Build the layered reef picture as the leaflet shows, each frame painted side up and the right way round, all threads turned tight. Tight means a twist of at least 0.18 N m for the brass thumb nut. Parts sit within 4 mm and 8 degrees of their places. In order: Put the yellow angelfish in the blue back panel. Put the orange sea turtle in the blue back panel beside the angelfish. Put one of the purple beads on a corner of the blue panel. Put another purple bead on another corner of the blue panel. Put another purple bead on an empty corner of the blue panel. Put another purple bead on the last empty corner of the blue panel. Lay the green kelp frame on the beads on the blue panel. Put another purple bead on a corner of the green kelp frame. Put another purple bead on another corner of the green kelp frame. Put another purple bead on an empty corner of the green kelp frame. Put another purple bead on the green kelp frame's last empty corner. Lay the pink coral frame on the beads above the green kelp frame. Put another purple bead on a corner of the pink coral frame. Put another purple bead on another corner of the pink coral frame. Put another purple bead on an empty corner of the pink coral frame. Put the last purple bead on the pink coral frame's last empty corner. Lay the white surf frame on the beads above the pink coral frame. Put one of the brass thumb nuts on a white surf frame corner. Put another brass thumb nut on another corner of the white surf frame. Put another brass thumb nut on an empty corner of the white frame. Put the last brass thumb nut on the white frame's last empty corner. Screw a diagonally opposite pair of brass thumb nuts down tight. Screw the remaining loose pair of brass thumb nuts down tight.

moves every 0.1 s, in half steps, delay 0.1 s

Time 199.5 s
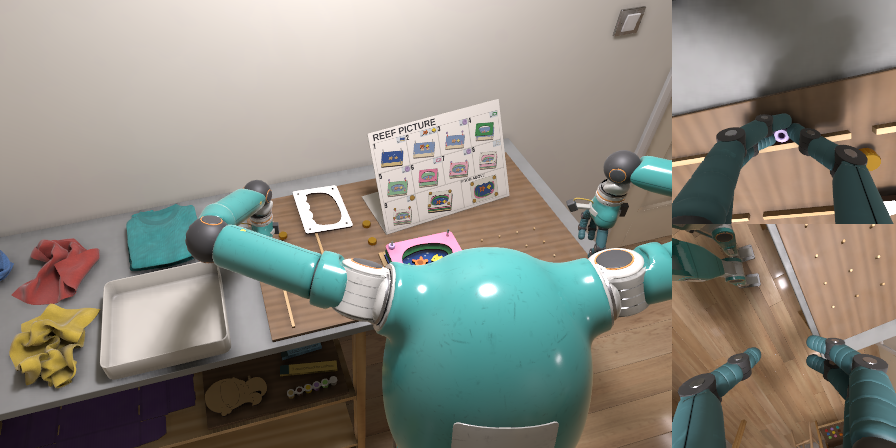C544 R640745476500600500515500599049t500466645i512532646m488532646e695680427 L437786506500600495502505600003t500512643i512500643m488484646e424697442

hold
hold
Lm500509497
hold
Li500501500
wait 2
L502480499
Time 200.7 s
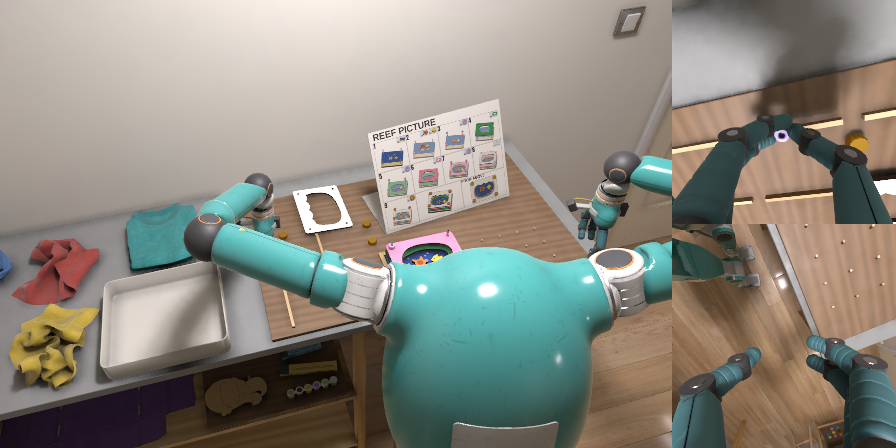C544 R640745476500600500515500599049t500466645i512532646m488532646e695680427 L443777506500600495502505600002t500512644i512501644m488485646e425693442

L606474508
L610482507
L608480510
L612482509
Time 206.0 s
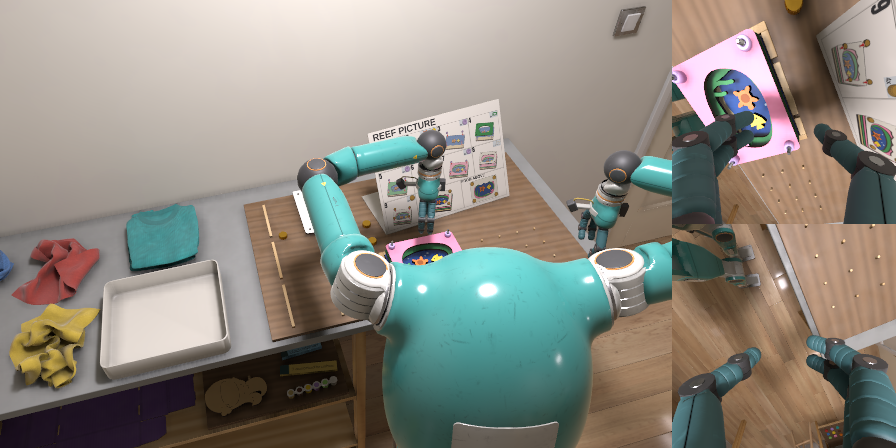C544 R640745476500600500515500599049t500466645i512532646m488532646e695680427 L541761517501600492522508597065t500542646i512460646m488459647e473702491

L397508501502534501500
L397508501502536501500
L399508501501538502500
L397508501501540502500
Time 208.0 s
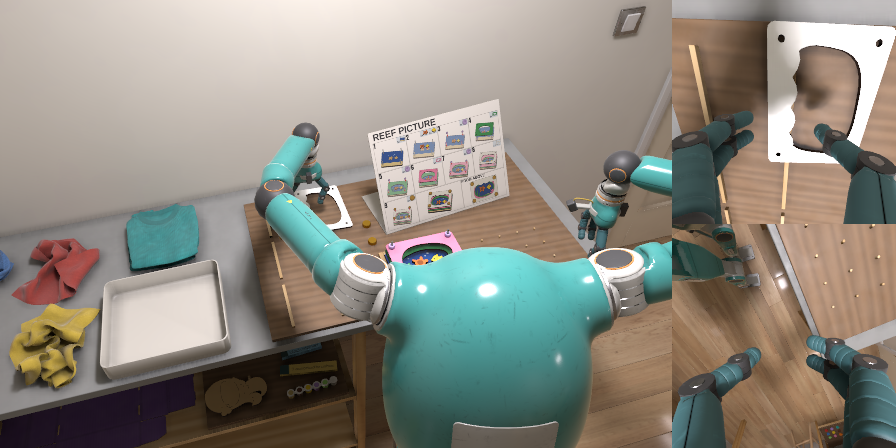C544 R640745476500600500515500599049t500466645i512532646m488532646e695680427 L463774552493600498597507525065t500542646i512460646m488459647e453707481

hold
Lt500505501i500495501m500495501
Lt500516502i500485502m500485502
Lt500527501i500478502m500476501
Lt500527499i500473499m500477500
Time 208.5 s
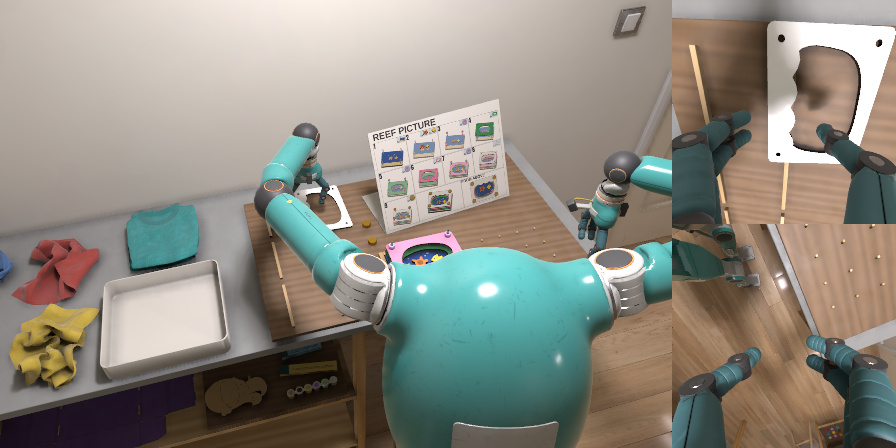C544 R640745476500600500515500599049t500466645i512532646m488532646e695680427 L463774552493600498597507525085t500552648i512450648m488449648e453707480

Lt500517498m500484498
Lt500508498i500489498m500489498
Lt500503499
hold
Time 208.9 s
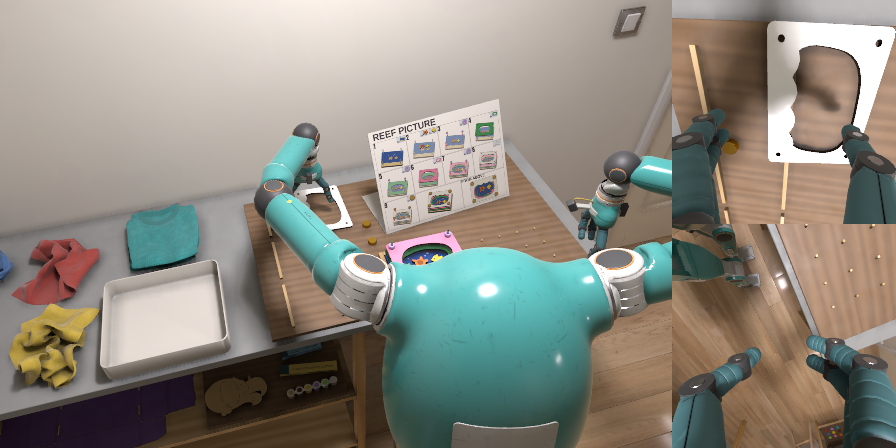C544 R640745476500600500515500599049t500466645i512532646m488532646e695680427 L463774552493600498597507525126t500574646i512427647m488428647e453707480

L502500501t500496500i500504500m500504500
L514500506t500488500i500512500m500512500
L530500512t500488500m500512500
L551500519501500498500t500490499i500510499m500511499
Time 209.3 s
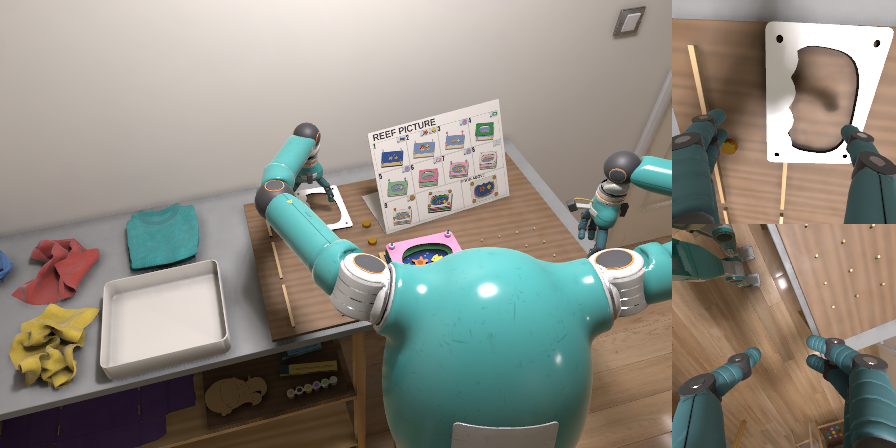C544 R640745476500600500515500599049t500466645i512532646m488532646e695680427 L465774553493600498596507525115t500567646i512435647m488434647e456707482

L568500527501500496500t500493500i500511500m500511500
L579502532503500495500t500495500i500511500m500511500
L583508531503500495500t500495500i500512500m500512500
L567520525501500496500t500494500i500511498m500512498
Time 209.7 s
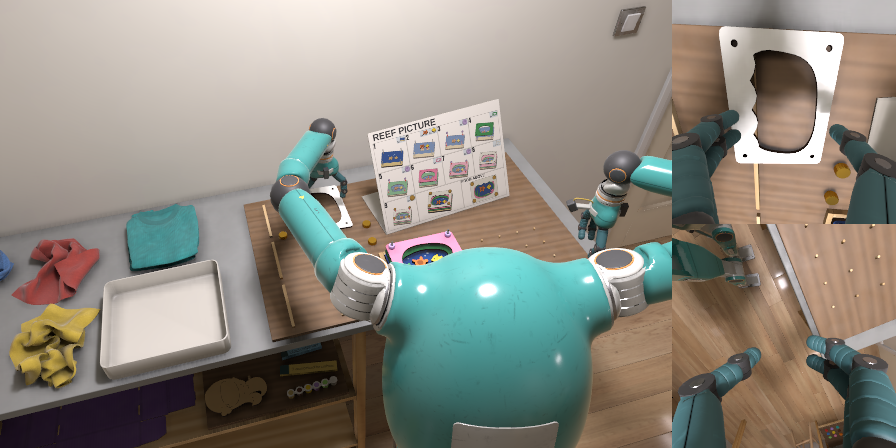C544 R640745476500600500515500599049t500466645i512532646m488532646e695680427 L480775559496600499597504525093t500558646i512448647m488448647e467709488

L544530517t500493500i500512493m500512493
L521522507t500492500i500513487m500512487
L505508503502500499500t500491498i500512486m500511486
L500500500t500491494i500503493m500503493
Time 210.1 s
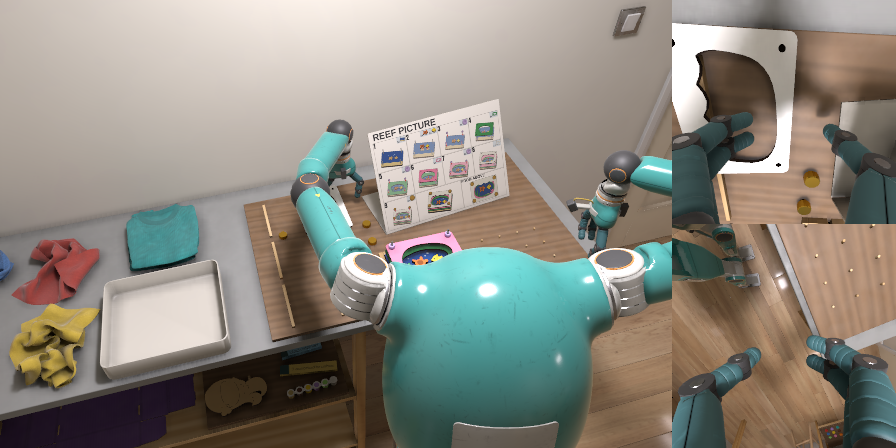C544 R640745476500600500515500599049t500466645i512532646m488532646e695680427 L488779562498600499597502525067t500549646i512465637m488465637e473711490

Lt500491491i500503496m500503496
Lt500490488
Lt500490493i500501499m500501499
Lt500496502i500502499m500503499
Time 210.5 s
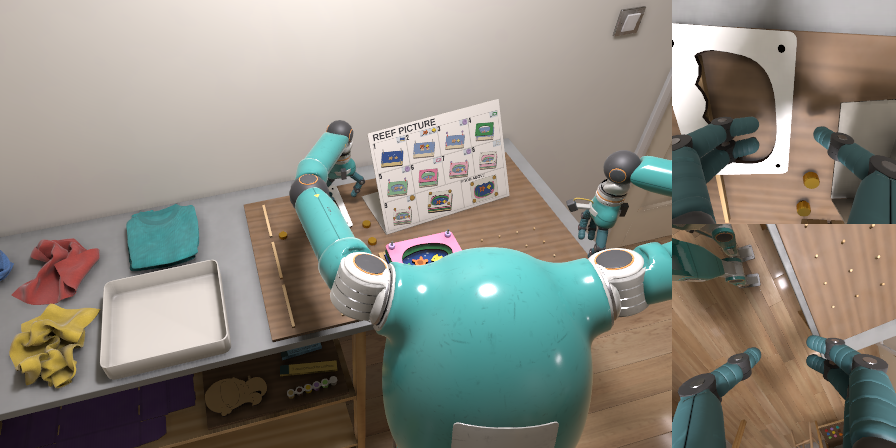C544 R640745476500600500515500599049t500466645i512532646m488532646e695680427 L488779562498600500597502525050t500536635i512469631m488469631e472711490

Lt500502502i500500499m500501500
Lt500499495
L500504500t500498495i500501500
L500508500t500498498i500503500m500502499
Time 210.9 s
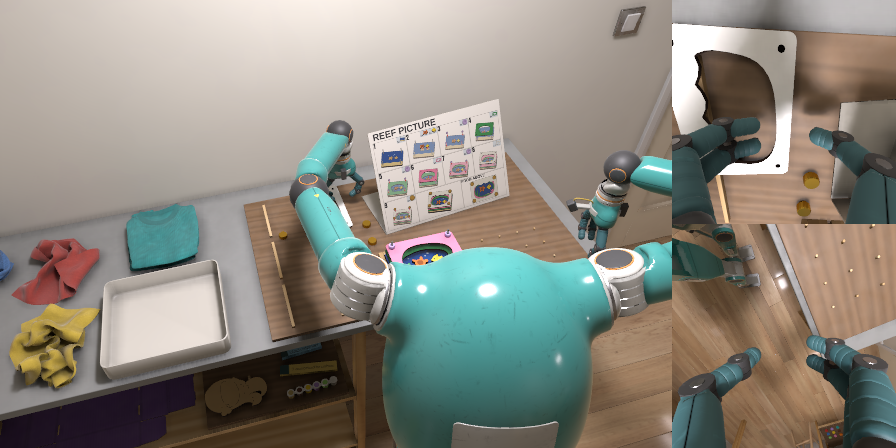C544 R640745476500600500515500599049t500466645i512532646m488532646e695680427 L488779562498600500597502525046t500533633i512469630m488470631e472712490

L499510502t500500499i500500501m500499500
L499510502t500500499i500501500m500501500
L500514500t500499497i500498500m500499500
L500522500t500499498i500499500
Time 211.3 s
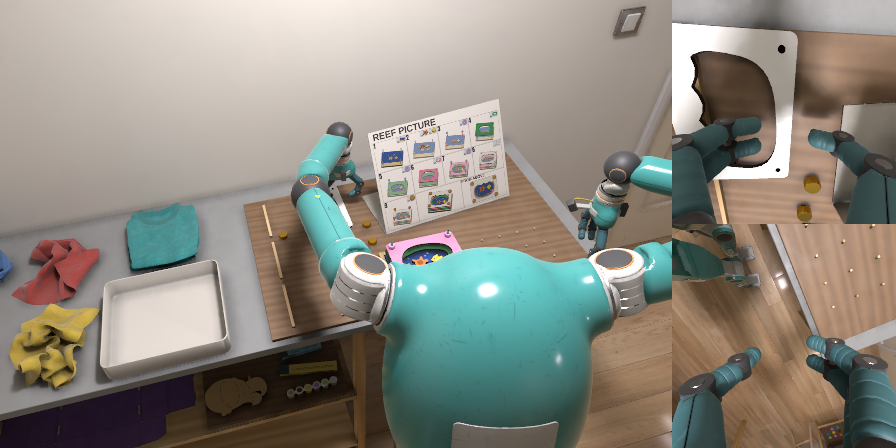C544 R640745476500600500515500599049t500466645i512532646m488532646e695680427 L488782562498600500597502525045t500532631i512471631m488470631e473713490

L498530501
L498538501
L500536500
L502522499
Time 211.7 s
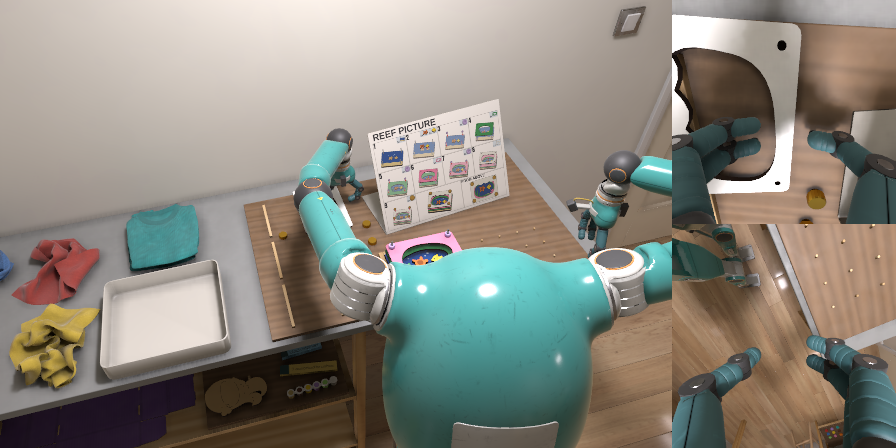C544 R640745476500600500515500599049t500466645i512532646m488532646e695680427 L488789562498600500597502525044t500531629i512470631m488470630e475717490

L501508502
hold
hold
hold
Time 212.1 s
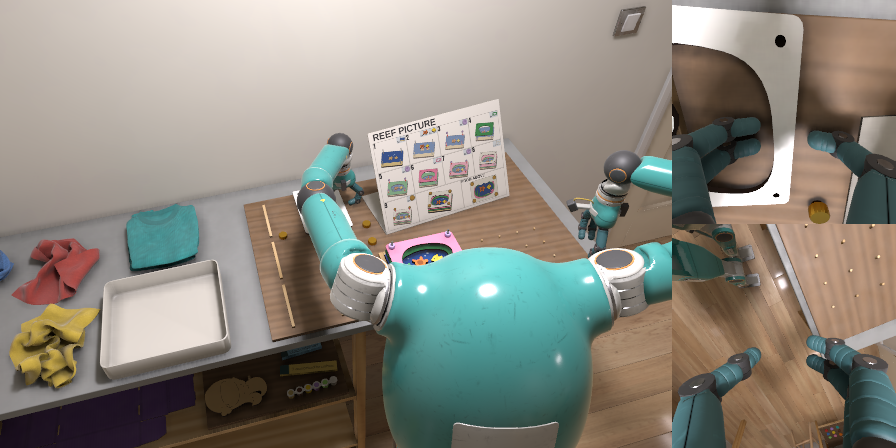C544 R640745476500600500515500599049t500466645i512532646m488532646e695680427 L488790562498600500597502525044t500531629i512470630m488470630e476717490

Lt500494500i500505500m500505500
hold
hold
Li500505500m500505500
Lt500498500i500505500
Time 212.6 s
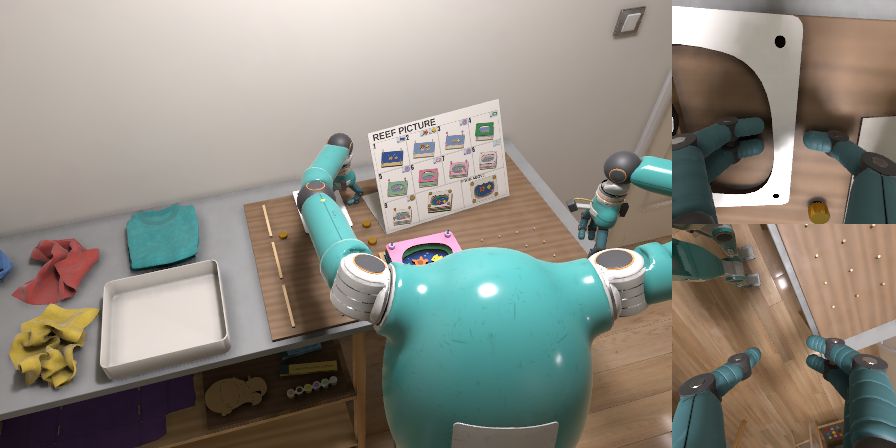C544 R640745476500600500515500599049t500466645i512532646m488532646e695680427 L488790562498600500597502525035t500526629i512474630m488474630e476717490

Li500505500m500504500
Lt500497500i500505500m500504500
Li500505500m500504500
Lt500496500i500505500m500504500
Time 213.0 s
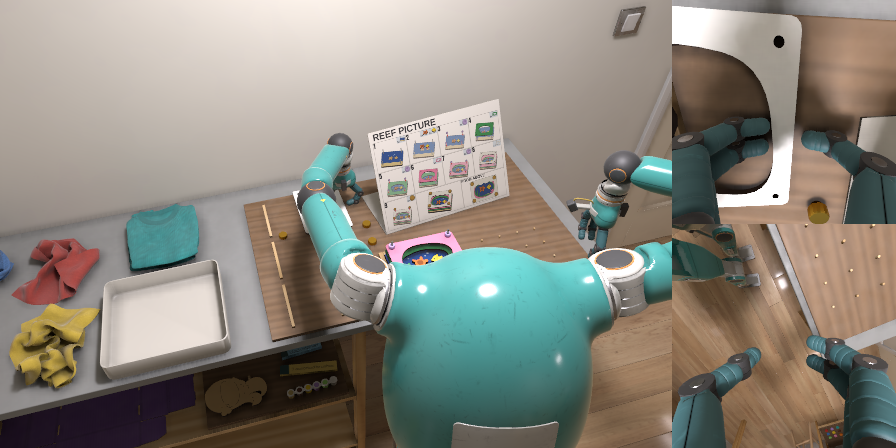C544 R640745476500600500515500599049t500466645i512532646m488532646e695680427 L488790562498600500597502525028t500525629i512480630m488479630e476717490

Li500505500m500504500
Lt500496500i500505500m500504500
Lt500496500i500505500m500504500
Lt500496500i500505500m500504500
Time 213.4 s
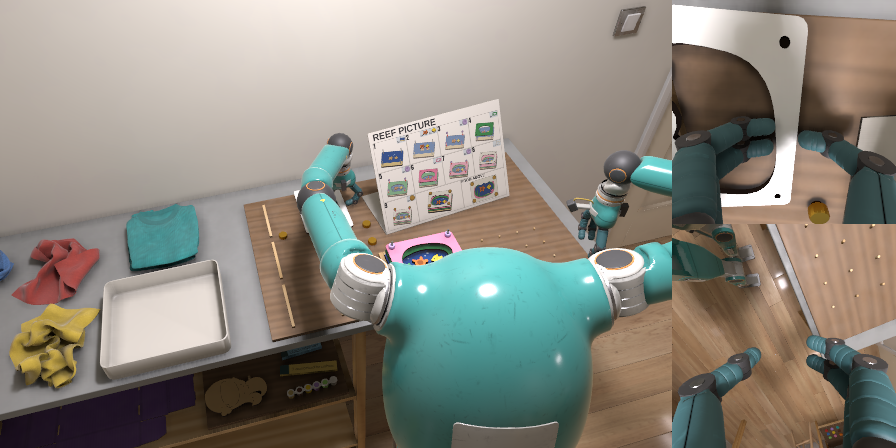C544 R640745476500600500515500599049t500466645i512532646m488532646e695680427 L488790562498600500597502525020t500521629i512485630m488484630e476717490

Lt500501500i500499500m500504500
Li500499500m500504501
Lt500501500m500504500
Lt500497500i500502500m500500499
Lt500493498i500505498m500502498
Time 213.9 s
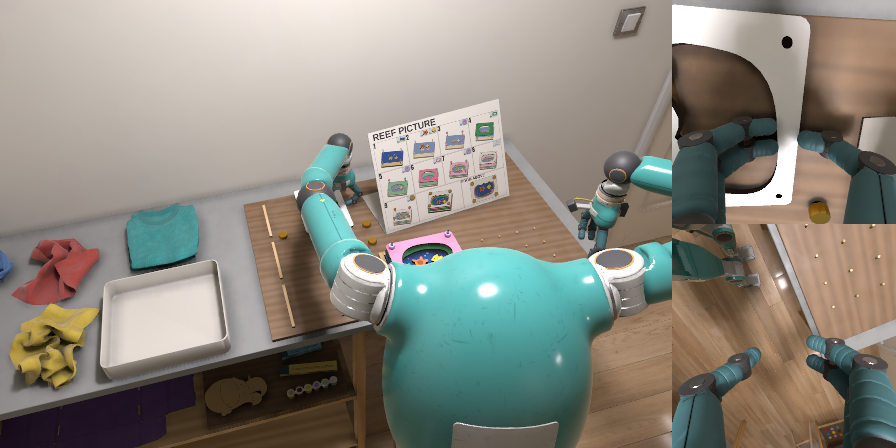C544 R640745476500600500515500599049t500466645i512532646m488532646e695680427 L488790562498600500597502525018t500521629i512485631m488488630e476717490

Lt500490496i500507497m500505497
Lt500490496i500507497m500506497
Li500508496m500507497
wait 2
L500484500
L499462498500502500500
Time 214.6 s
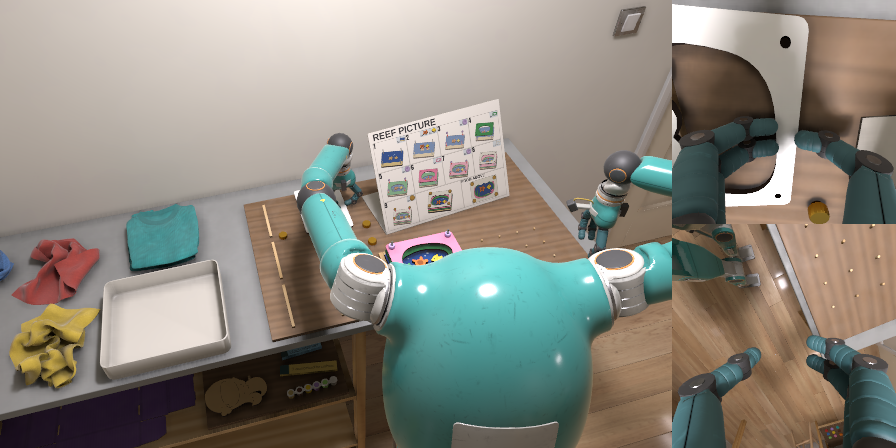C544 R640745476500600500515500599049t500466645i512532646m488532646e695680427 L488790562498600500597502525015t500519629i512486630m488488630e475717490

L500432500500510500500
L499412498500516500500
L502400493500522500500
L501398489500526500500
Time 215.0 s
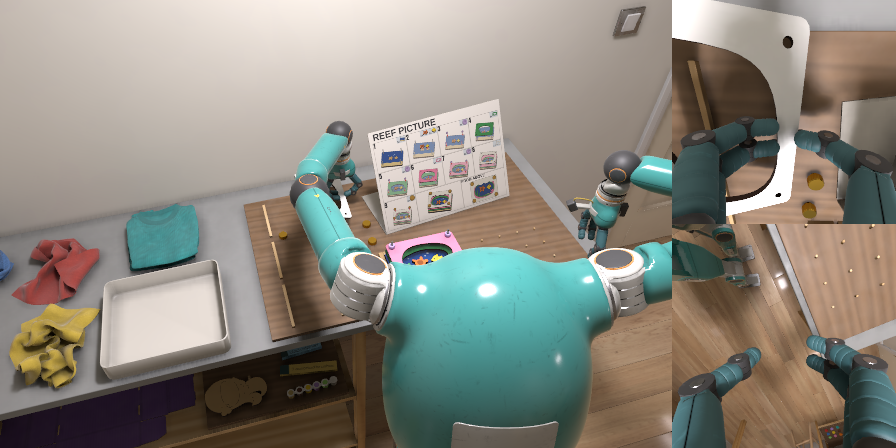C544 R640745476500600500515500599049t500466645i512532646m488532646e695680427 L488774562498600501599502517013t500518630i512488629m488489630e470707490

L502398485498526501500
L504396478498528501500i500506498
L507400467500532500500
L508410452500532500500
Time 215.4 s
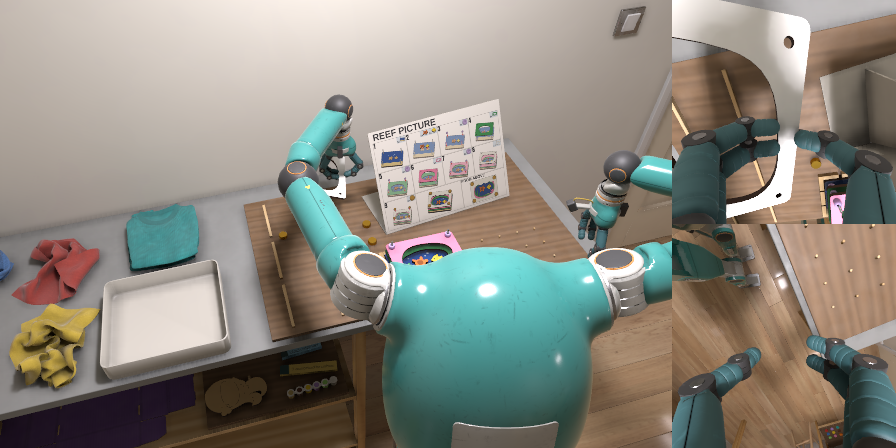C544 R640745476500600500515500599049t500466645i512532646m488532646e695680427 L489752558498600501600502496013t500518630i512488629m488489630e464696487

L510434431498532501500
L514458413498534501500e438472457
L517482402498536501500
L520496399498536499500t500491494i500505498
